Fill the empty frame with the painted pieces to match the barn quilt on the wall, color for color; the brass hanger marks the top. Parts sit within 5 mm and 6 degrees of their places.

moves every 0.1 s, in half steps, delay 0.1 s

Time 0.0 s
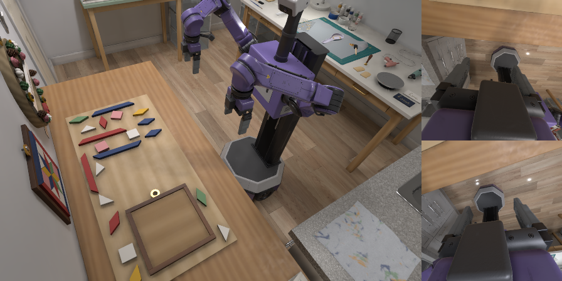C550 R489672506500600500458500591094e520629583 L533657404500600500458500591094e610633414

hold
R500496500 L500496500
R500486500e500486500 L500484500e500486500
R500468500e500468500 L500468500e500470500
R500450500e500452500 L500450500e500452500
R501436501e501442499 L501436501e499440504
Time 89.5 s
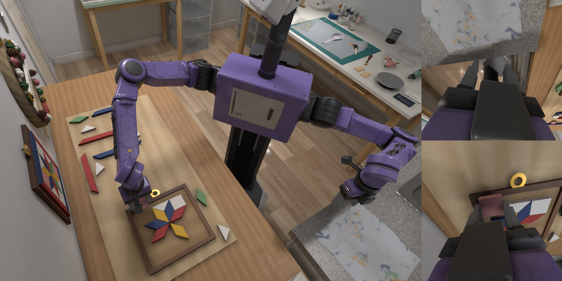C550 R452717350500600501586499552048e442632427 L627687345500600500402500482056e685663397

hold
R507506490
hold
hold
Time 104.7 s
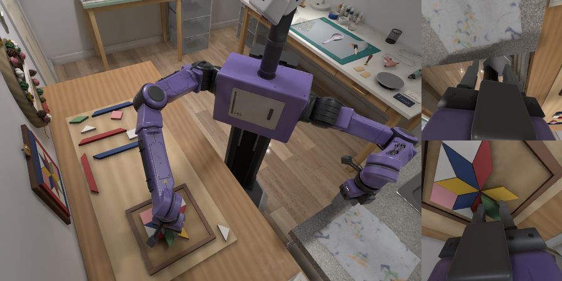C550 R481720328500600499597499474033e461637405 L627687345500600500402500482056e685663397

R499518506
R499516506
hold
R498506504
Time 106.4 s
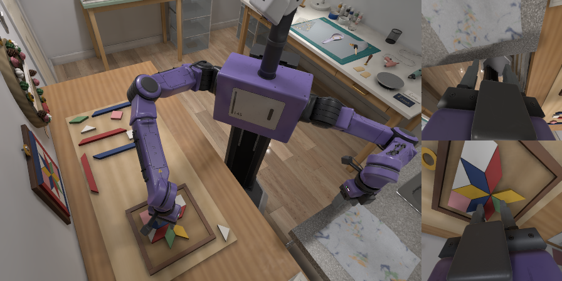C550 R476716336500600499594500467036e455633411 L627687345500600500402500482056e685663397

R416492615503528499500
R414496618503528499500
R415498617503528499500
R414500618502528501500
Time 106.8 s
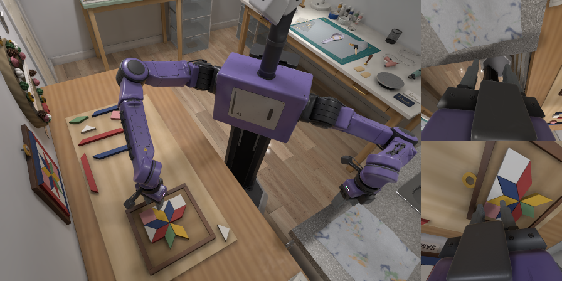C550 R463714353500600499588499453036e443629427 L627687345500600500402500482056e685663397

R412500618502528501500
R412500618502528501500
R412500618502528501500
R414502618502528501500
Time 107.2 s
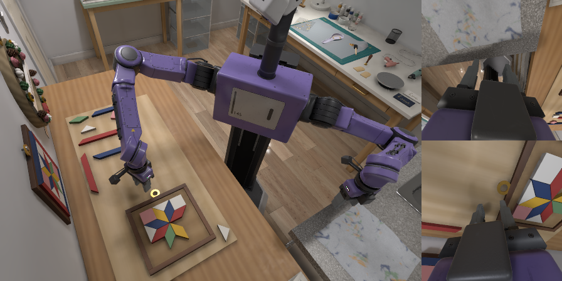C550 R449714371500600499580499440036e435630447 L627687345500600500402500482056e685663397

R414504618502528501500
R414504618502528501500
R415506617503528499500
R418508616503528499500
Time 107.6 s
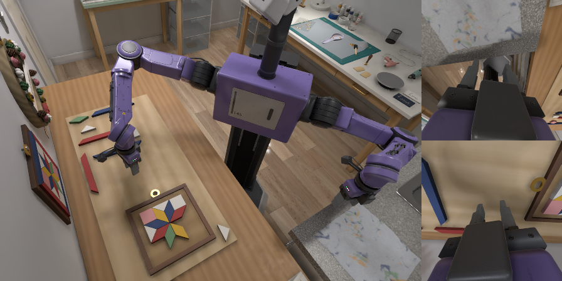C550 R435714390500600499570499429036e431638469 L627687345500600500402500482056e685663397

R419510614503528499500e534670614
R419514614503528499500e548652599
R419518614502528501500e553608583
R426526604504528502500e549574568
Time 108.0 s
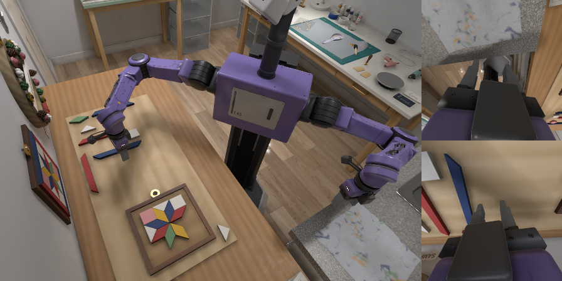C550 R423715406501600498560498420036e435663488 L627687345500600500402500482056e685663397

R439530586504526502500
R459526558
hold
R491508514502504501500
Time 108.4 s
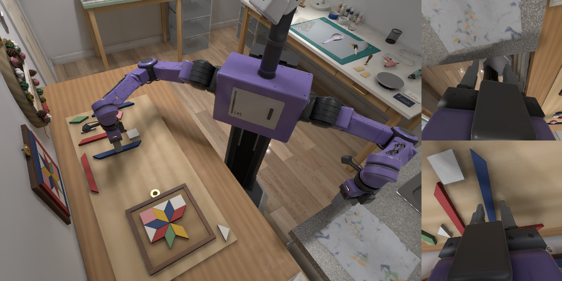C550 R414719419500600499549499413036e442673498 L627687345500600500402500482056e685663397

hold
R499500502 L500500500
hold
hold
hold
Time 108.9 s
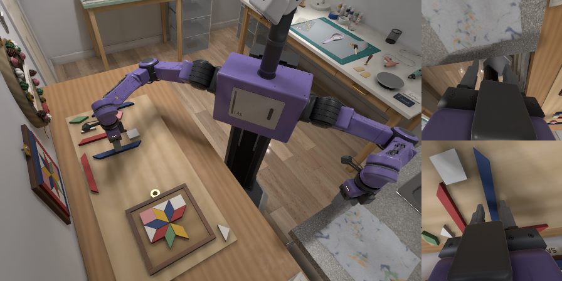C550 R413720420500600499548499412036e442674499 L627687345500600500402500482056e685663397

hold
R499500497
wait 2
R500500500
hold
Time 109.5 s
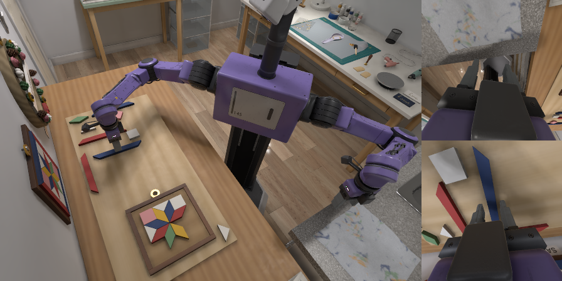C550 R413720420500600499548499412036e442673498 L627687345500600500402500482056e685663397

hold
R502516501
R502530501
R501538503
R499534502
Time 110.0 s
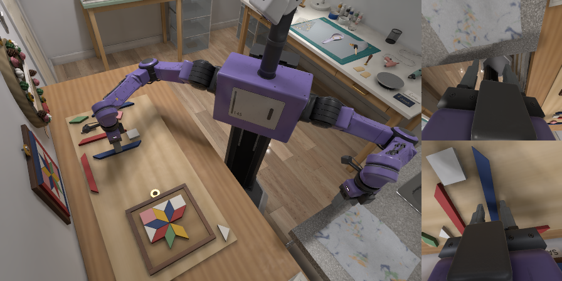C550 R413722420500600499548500412036e442674498 L627687345500600500402500482056e685663397

R500522500
R500512500
hold
R500502500500500500464
